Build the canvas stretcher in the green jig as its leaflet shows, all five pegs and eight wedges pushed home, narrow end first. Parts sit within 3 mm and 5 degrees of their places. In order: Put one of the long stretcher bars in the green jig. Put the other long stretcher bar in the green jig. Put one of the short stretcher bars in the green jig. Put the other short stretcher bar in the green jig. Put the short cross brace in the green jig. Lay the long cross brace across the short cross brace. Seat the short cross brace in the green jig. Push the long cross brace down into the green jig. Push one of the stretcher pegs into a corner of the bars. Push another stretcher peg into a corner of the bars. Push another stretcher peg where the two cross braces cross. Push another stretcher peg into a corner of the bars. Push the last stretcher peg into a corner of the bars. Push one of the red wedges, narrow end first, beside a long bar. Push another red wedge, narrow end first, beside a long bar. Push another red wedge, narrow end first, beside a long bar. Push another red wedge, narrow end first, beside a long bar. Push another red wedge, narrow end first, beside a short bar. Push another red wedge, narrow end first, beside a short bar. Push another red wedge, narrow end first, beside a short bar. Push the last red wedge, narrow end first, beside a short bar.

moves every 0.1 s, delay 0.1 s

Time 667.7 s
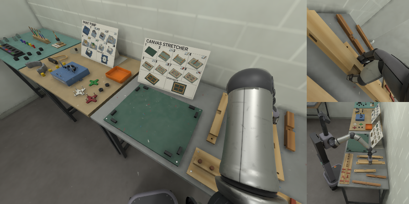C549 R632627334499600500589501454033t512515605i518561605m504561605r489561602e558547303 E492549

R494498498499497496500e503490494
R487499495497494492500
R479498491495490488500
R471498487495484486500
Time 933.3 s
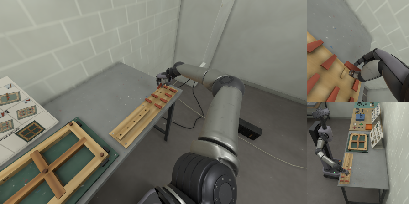C548 R510628405494600506425492566006t513526604i513553606m506537558r492535551e558565324 E457548

B522470500
R500504504 B528461499
B532455499
B533454500
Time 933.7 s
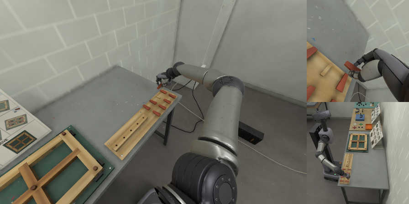C548 R510629404494600506425492566006t513526604i513553606m506537558r492535551e557565320 E457548

B530457500
B525464499
B518474499
B510487500
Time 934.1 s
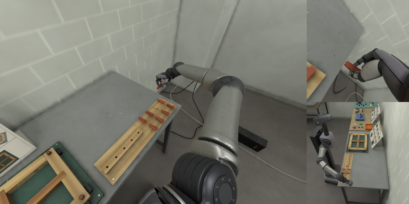C548 R509629404494600505425492566006t513526604i513553606m506537558r492535551e557565319 E457548

hold
hold
hold
hold
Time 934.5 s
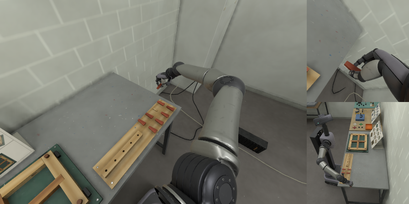C548 R509628404494600506425492566006t513526604i513553606m506537558r492535551e558565323 E457548

hold
hold
hold
hold
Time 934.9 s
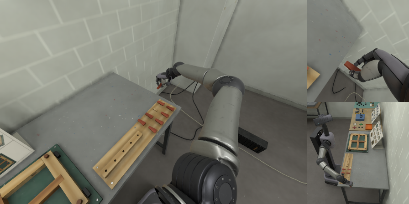C548 R509629404494600506425492566006t513526604i513553606m506537558r492535551e558565322 E457548

hold
hold
R499499496500496500500
R498499492499491500500t502505499i500495499r500500499
R496499484497481501500
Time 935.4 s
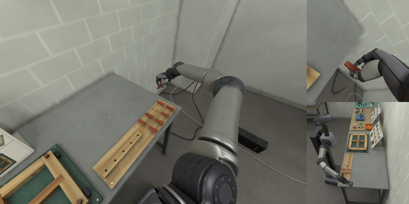C548 R509629403494600505423492563006t513526604i513553606m506537558r492535551e558565323 E457548

R495499477496472501500
R493499469495462501500
R491498464494455500500
R489498461493451500500
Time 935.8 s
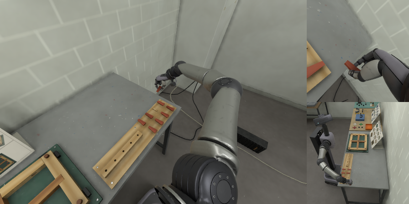C548 R508629397493600499408494538006t514526604i513553606m506537557r492535551e557567323 E457548

R488498460493449499500
R487498459492448498500
R488499458493448497500t499504499
R488499458493448496500
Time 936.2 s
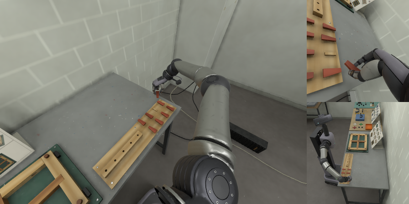C548 R504629382500599488403497477006t514526604i513553606m506537557r492535551e547567328 E457548

R488499458494449495500
R489500462495454495500
R491503467496461495500
R494513476497472496500
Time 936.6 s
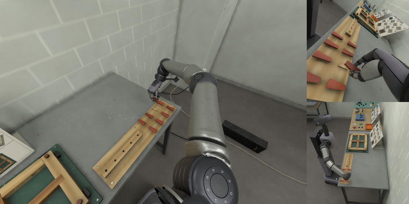C548 R501629372510598485423498436006t513526604i513553606m506537557r492535551e540566330 E457548

R496522484498482497500
R498526491499490498500
R499524495
R500516498
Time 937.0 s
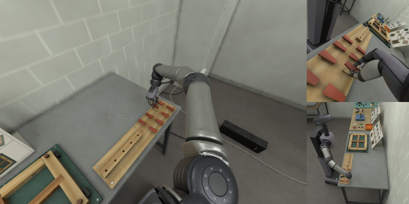C548 R501636367516598486438499422006t513526604i513553606m506537557r492535551e535567331 E457548

hold
hold
hold
hold
R499502499499500498500
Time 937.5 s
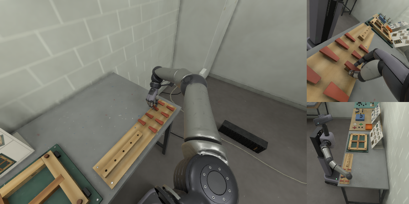C548 R501639367517598486439499421006t513526604i513553606m506537557r492535551e533569331 E457548

R499505499498500496500
R498507499496500494500
R498508499496500493500
hold
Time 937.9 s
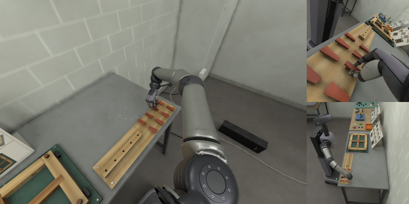C548 R500640367520597484439500421006t513526604i513553606m506537557r492535551e531571332 E457548

R499503499
hold
hold
hold
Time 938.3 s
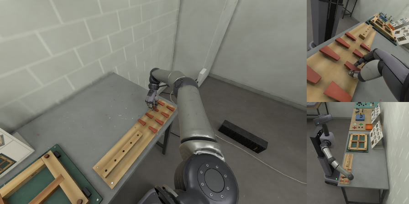C548 R500642367524595482439500421006t513526604i513553606m506537557r492535551e527573332 E457548

Rt499503499i500496499
Rt500501500i500499500
Rt500499500i500501500
Rt501498500i500502500
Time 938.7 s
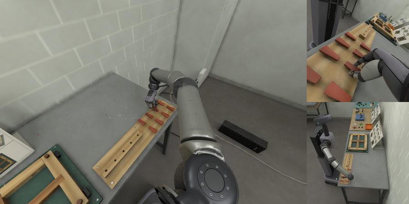C548 R500642367524595482439500421007t513525605i513554606m506537557r492535551e527573332 E457548

Rt500497500i500504500
Rt500496500i500505500
Rt500496500m500500502r500499502
Rt500497500m500499503r500499503
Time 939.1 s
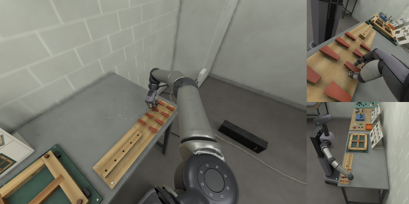C548 R500642367524595482439500421012t513522605i513558606m506537557r492535551e527573332 E457548

Rr500499504
Rm500500502r500500503
R500498499m500500502
R500493499500500501500
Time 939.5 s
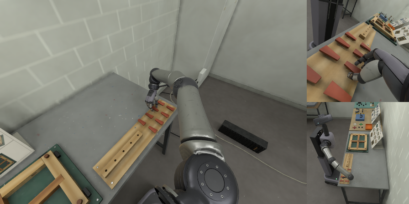C548 R500642367524595482439500421015t513520605i513559606m506536561r492534555e527573332 E457548

R500487499501500502500m499501501
R501484498505500506500
R502484497509500510500
R503485497511500514500m500500501
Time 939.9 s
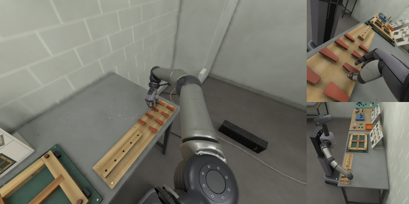C548 R501638367519597486439501421015t513520605i513559606m505537562r492534555e533569331 E457548

R502485496512500516500e548491489
R501487497511500515500e542496489
R500490497510500512500e534499490
R500493498506500508500e520498493
